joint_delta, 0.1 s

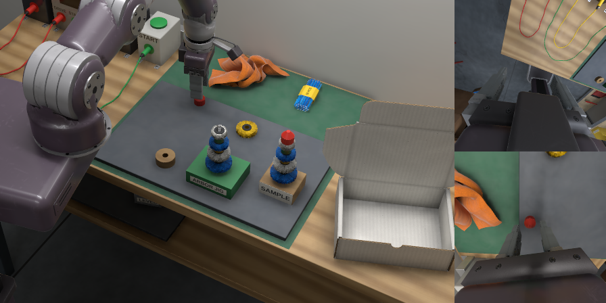R joints 7 79 -4 73 0 33 -101, 551 -252 62, 0 0 -100, -100 -6 0, 40. L joints 8 25 9 101 0 44 -8, 459 244 317, 0 0 -100, 0 -100 0, 94. Torso joints 832. Base. Camera -748 -676 1229, 68 18 -71, 29 -96 3

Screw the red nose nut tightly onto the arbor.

R500531503473500492500500 B500500500
